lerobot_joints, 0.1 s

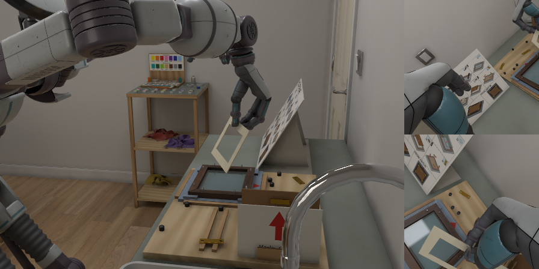R joints 141 21 -106 91 101 -75 46, 720 58 245, -39 -18 -91, 84 33 -42, 0, tips 22 49 152, 30 66 154, 6 67 154. L joints 83 95 -27 119 98 -76 14, 553 475 371, 0 1 -100, -97 25 0, 119, tips 21 14 152, 30 -130 154, 6 -130 154. Torso joints 418. Base. Camera 855 -1153 574, -19 94 -29, 98 19 -2
{"right_j1.pos": 140.6, "right_j2.pos": 20.8, "right_j3.pos": -105.7, "right_j4.pos": 90.9, "right_j5.pos": 101.0, "right_j6.pos": -74.8, "right_j7.pos": 45.5, "right_grip.pos": 0, "right_thumb_x.pos": 21.7, "right_thumb_y.pos": 49.2, "right_thumb_z.pos": 152.4, "right_index_x.pos": 30.4, "right_index_y.pos": 66.3, "right_index_z.pos": 154.3, "right_middle_x.pos": 6.5, "right_middle_y.pos": 67.3, "right_middle_z.pos": 153.8, "left_j1.pos": 82.7, "left_j2.pos": 95.2, "left_j3.pos": -27.1, "left_j4.pos": 119.2, "left_j5.pos": 97.6, "left_j6.pos": -75.6, "left_j7.pos": 13.6, "left_grip.pos": 100, "left_thumb_x.pos": 21.4, "left_thumb_y.pos": 13.5, "left_thumb_z.pos": 151.9, "left_index_x.pos": 29.9, "left_index_y.pos": -129.6, "left_index_z.pos": 153.6, "left_middle_x.pos": 5.8, "left_middle_y.pos": -130.1, "left_middle_z.pos": 154.5, "t1.pos": 417.9, "forward.pos": 0.0, "left.pos": 0.0, "turn_left.pos": 0.0}

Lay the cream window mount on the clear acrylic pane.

{"right_j1.pos": 140.6, "right_j2.pos": 17.0, "right_j3.pos": -107.6, "right_j4.pos": 89.9, "right_j5.pos": 103.0, "right_j6.pos": -76.3, "right_j7.pos": 56.5, "right_grip.pos": 0, "right_thumb_x.pos": 23.4, "right_thumb_y.pos": 66.6, "right_thumb_z.pos": 145.9, "right_index_x.pos": 29.6, "right_index_y.pos": 55.3, "right_index_z.pos": 150.0, "right_middle_x.pos": 6.7, "right_middle_y.pos": 61.9, "right_middle_z.pos": 151.1, "left_j1.pos": 82.7, "left_j2.pos": 95.2, "left_j3.pos": -27.2, "left_j4.pos": 119.1, "left_j5.pos": 97.6, "left_j6.pos": -75.5, "left_j7.pos": 13.6, "left_grip.pos": 100, "left_thumb_x.pos": 21.4, "left_thumb_y.pos": 13.5, "left_thumb_z.pos": 151.9, "left_index_x.pos": 29.9, "left_index_y.pos": -129.6, "left_index_z.pos": 153.6, "left_middle_x.pos": 5.8, "left_middle_y.pos": -130.1, "left_middle_z.pos": 154.5, "t1.pos": 418.1, "forward.pos": -0.1, "left.pos": 0.0, "turn_left.pos": 0.0}
